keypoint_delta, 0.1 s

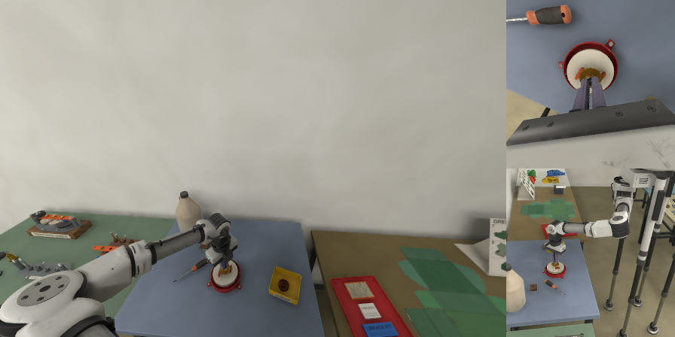R -114 664 397, 0 100 0, 70 0 72, 7. Base. Camera 749, 0 49 87, 100 0 0

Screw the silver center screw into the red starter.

R500500500499500513500500486 B500500500
